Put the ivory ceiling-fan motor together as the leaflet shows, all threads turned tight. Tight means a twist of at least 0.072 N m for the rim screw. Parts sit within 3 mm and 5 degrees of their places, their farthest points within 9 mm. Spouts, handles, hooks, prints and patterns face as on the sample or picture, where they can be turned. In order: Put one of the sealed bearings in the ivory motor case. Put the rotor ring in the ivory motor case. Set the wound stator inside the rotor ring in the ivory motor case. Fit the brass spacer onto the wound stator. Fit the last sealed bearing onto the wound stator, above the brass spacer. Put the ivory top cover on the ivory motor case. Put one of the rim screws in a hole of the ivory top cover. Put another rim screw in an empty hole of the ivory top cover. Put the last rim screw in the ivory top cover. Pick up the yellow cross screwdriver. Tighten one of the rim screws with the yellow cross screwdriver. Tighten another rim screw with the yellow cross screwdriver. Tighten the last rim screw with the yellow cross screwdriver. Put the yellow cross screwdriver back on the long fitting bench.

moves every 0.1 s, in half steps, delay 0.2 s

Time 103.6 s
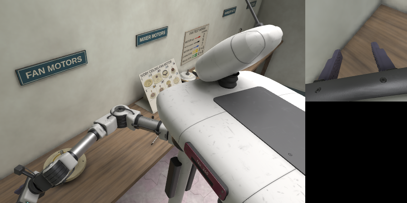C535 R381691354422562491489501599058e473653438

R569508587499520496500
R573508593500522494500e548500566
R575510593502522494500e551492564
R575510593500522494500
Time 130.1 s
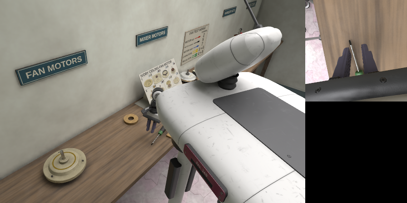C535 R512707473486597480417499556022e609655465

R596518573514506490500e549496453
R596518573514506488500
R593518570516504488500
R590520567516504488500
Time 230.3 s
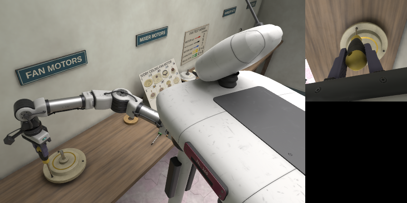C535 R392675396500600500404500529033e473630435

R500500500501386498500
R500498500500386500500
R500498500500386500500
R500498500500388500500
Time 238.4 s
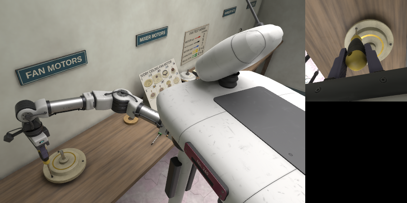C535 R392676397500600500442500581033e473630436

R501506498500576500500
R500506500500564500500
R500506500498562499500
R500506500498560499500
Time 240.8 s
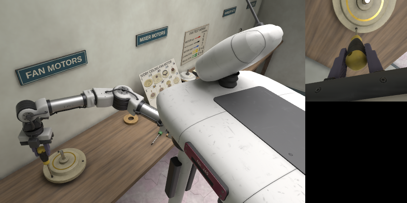C535 R393676396498600500600502505033e474626436

hold
hold
hold
hold
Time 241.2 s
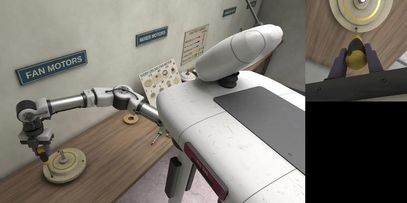C535 R393676396499600500600501506033e474626436

R500504500500506500500
R500506500500512500500
R500506500500514500500
R500506500500514500500
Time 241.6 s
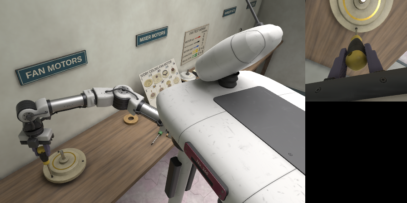C535 R393676396498600500600502502033e474626436

R499506502500516500500
R499506502500514500500
R497506501500510500500
hold
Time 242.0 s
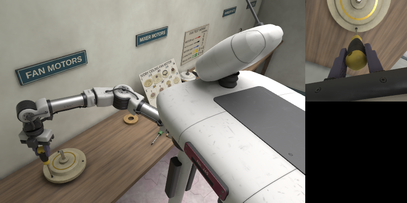C535 R393676396498600500600502493033e474626436

hold
R500506500
hold
hold
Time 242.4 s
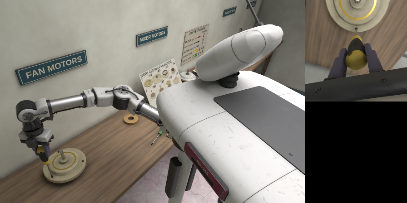C535 R393676396499600500600501491033e474626436

R499506502500506500500
R499506502500510500500
R500506500500514500500
R500506500500514500500
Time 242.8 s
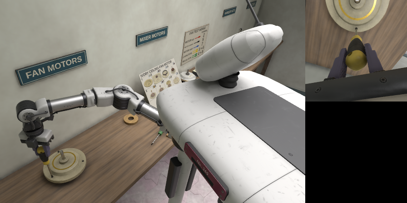C535 R393676396498600500599502489033e474626436

R498506499500510500500
hold
hold
hold
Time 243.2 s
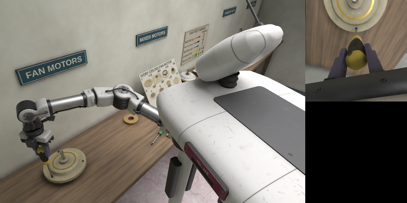C535 R393676396498600500599502483033e474625436

R499506502500490500500
R499502502500478500500
R499486502500478500500
R498466506500486500500
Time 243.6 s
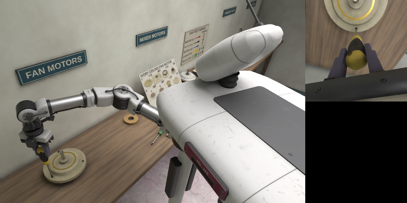C535 R393676396498600500599502490033e474626436

R494446525502484501500
R489444547506474500500
R487462574508466501500
R486486590508464501500
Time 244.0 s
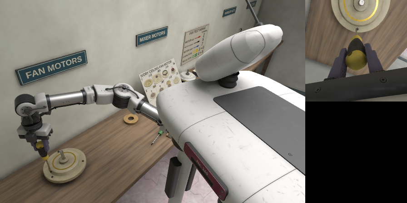C535 R392668401498600502600502504033e475622435

R487508605504462501500
R489518606500462500500
R494522599496462499500
R496522585494466498500
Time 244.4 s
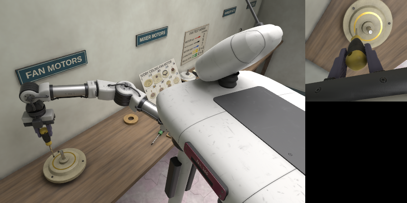C535 R389668421497600504596502529033e477623440

R498516565492474498500
R499510544495476496500
R500504521497448497500
R500502506500412500500
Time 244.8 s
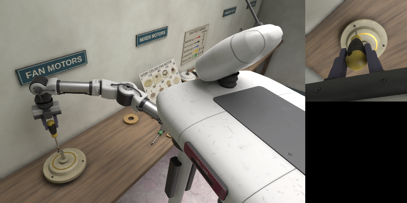C535 R389671435499600499588502548033e478627443

R500500500499392502500
R500498500499388502500
R499500497499384496500
R501502498500384494500
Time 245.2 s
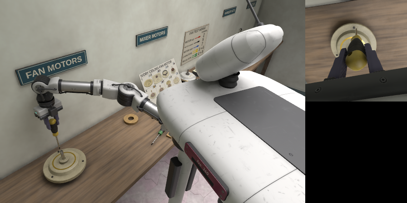C535 R389671436497600499540502592033e479627445

R499500496501386498500
R502498501500386500500
R500498500499386502500
R500500500499388502500
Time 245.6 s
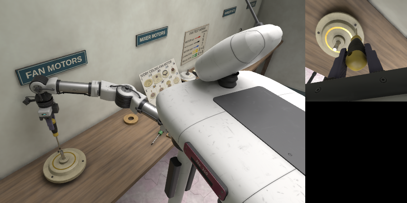C535 R389672435501600499463501593033e477628442

R500498500500388500500
R500498500500386500500
R500498500500386500500
R500500500500388500500
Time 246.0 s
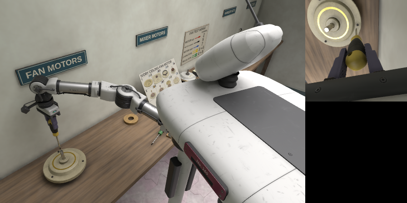C535 R389672435501600499408501539033e477629442

R500498500500388500500
R500498500500388500500
R500498500500386500500
R500500500500394500500
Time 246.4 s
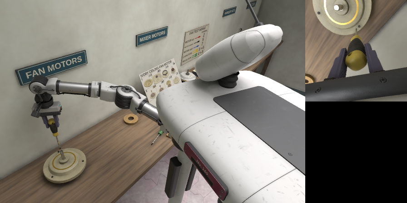C535 R389672436500600500407500463033e477629442

R500500500500430500500
hold
hold
R500498500500500500500
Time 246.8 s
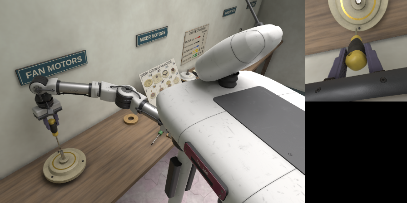C535 R389672436500600501436500423033e477630443

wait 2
R491504495
R484510491
R484516491
R490516497
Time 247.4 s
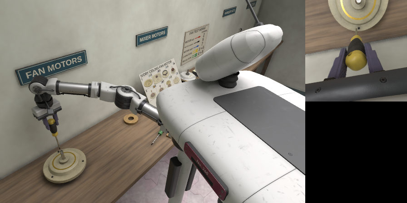C535 R387673435500600501436500423033e476630440

R498516499
R500514500500508500500
R500510500500542500500
R500508500500582500500
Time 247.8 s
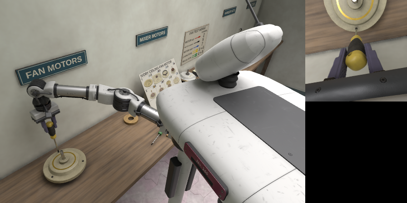C535 R386675434500600501435500424033e475631440

R500508500500606500500
R500508500500612500500
R500508500500612500500
R500508500500612500500
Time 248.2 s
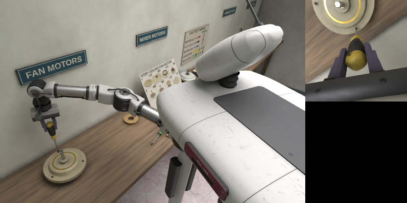C535 R386675434500600501403500477033e475631439

R500508500500612500500
R500508500500614500500
R500508500500614500500
R500508500498606499500
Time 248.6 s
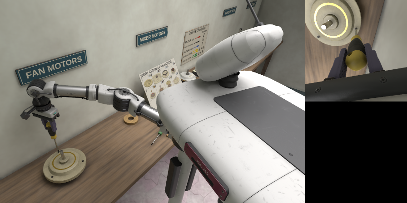C535 R386675434500600501414500551033e475631439

R500508500498570499500
hold
hold
hold
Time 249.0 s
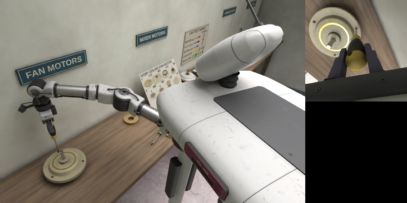C535 R386675434500600500450500586033e475631439

R500498500
R500490500498494499500
R500488500498456499500
R501490498500412500500
R500496500500386500500
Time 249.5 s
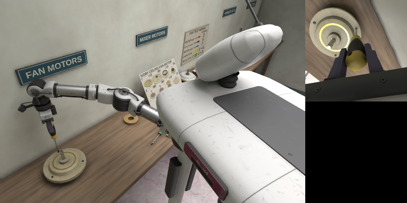C535 R386675434501600499446501584033e475630438

R500500500500380500500
R500500500498380499500
R500498500498380499500
R500498500500380500500
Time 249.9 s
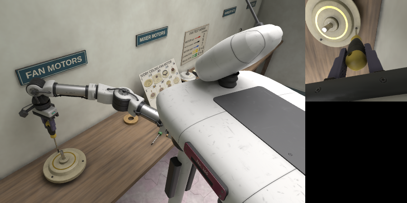C535 R386674434501600500403501523033e475630439

R500502500500388500500
R502508501500426500500
R502514501500476500500
R500512500500540500500
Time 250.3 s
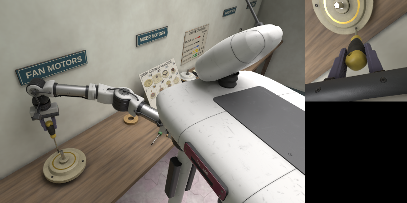C535 R386674434500600500415501447033e475631439

R500506500500590500500
R500506500501616498500
R500506500501620498500
R500506500500622500500
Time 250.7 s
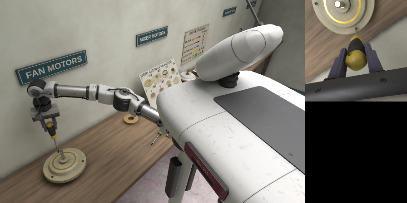C535 R386675434500600501402500478033e475631439

R503506499500622500500
R502506501500622500500
R500504500501612498500
R500498500
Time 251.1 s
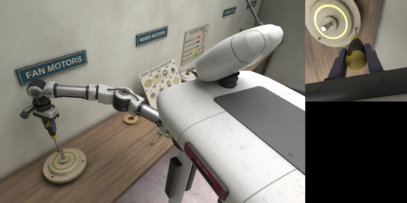C535 R386675434500600500418500557033e475631439

R501490498501506498500
R502488501498448499500
R502490501498412499500
R500498500498392499500
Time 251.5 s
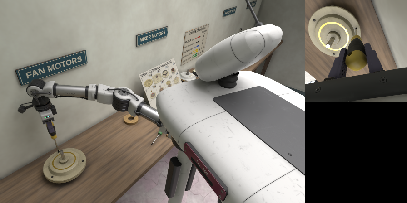C535 R386675434501600500439501579033e475630438

R498500499500388500500
R500500500500388500500
R500498500498388499500
R500498500498388499500
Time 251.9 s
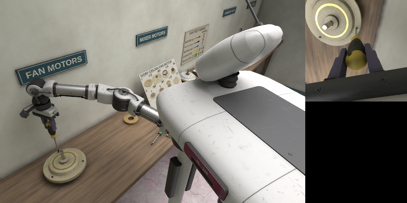C535 R386674434501600500402501518033e475630438

R501500498498394499500
R500508500500430500500
R500514500500478500500
R500512500500542500500
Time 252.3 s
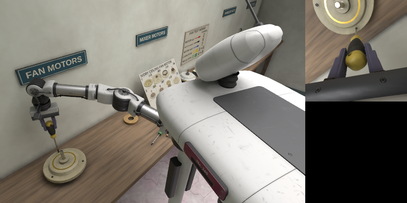C535 R386674434501600500415501447033e475631439

R502506501500590500500
R502506501500614500500
R500506500500620500500
R500506500501622498500
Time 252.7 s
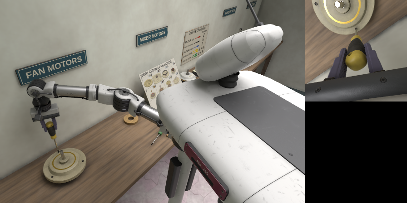C535 R386675434500600500402500478033e475631439

R500506500501622498500
R501506498501622498500
R503504499501612498500
R503498499
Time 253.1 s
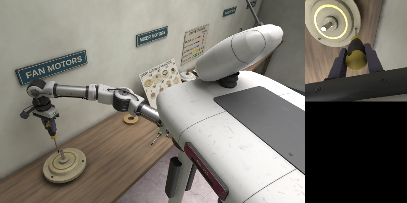C535 R386675434500600500418500557033e475631439

R502490501498508499500
R502488501498448499500
R502490501498410499500
R501498498500392500500
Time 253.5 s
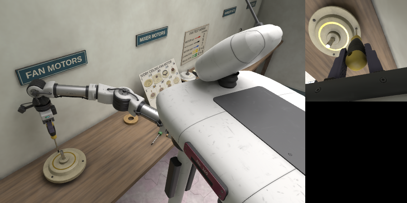C535 R386675434501600499439501580033e475630439

R500500500500388500500
R500500500500388500500
R500498500500388500500
R500498500500388500500
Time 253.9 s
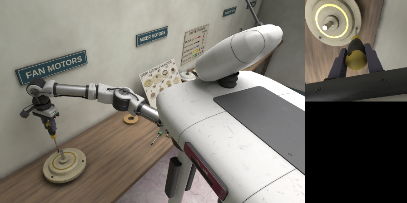C535 R386674434501600500402501518033e475630439

R500500500498394499500
R500508500498430499500
R500516500500478500500
R500512500502542501500
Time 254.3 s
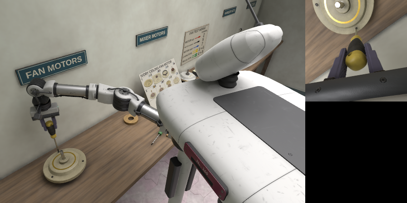C535 R386674434500600500415500447033e475631439

R500506500500590500500
R500506500500616500500
R500506500501620498500
R500506500501622498500
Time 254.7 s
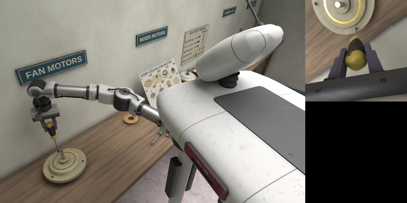C535 R386675434500600500402500478033e475631439

R500506500501622498500
R502506501500622500500
R502506501500612500500
R502498501
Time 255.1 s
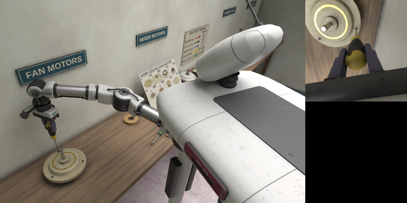C535 R386675434501600500418500557033e475630439

R500490500501506498500
R501488498501448498500
R501492498501412498500
R500496500498392499500
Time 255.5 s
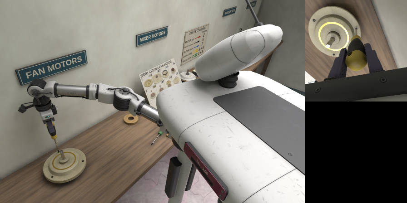C535 R386675434501600500439501579033e475630439

R499500502498388499500
R499500502498388499500
R500500500500388500500
R501498498500388500500
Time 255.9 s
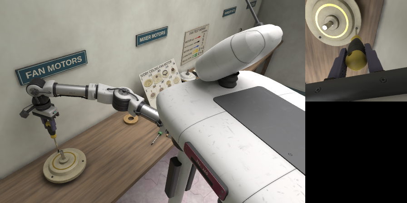C535 R386674434501600500402501518033e475630438

R501500498500394500500
R500508500498430499500
R500514500498478499500
R502512501500542500500
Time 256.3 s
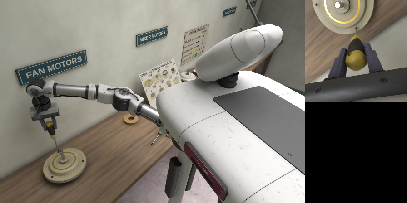C535 R386674434500600501415501447033e475631439

R502506501502590501500
R500506500500616500500
R499506502501620498500
R500506500501622498500e497508497
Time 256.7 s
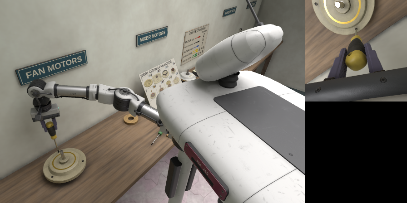C535 R386676434500600500402500478033e475631440

R502506501501622498500
R502506501501622498500
R502506501501614498500
R501506498501576498500
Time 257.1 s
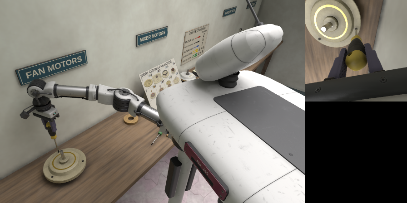C535 R386676434500600500418500557033e475631439

R503506499501534498500
hold
R502506501
hold
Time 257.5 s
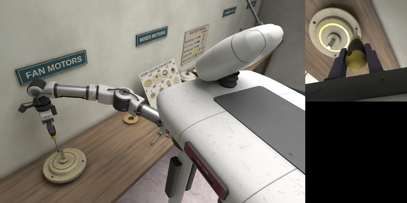C535 R386676434500600500450500586033e475631440

R500502500
R500494500
R502490501499476497500
R503490499499432497500
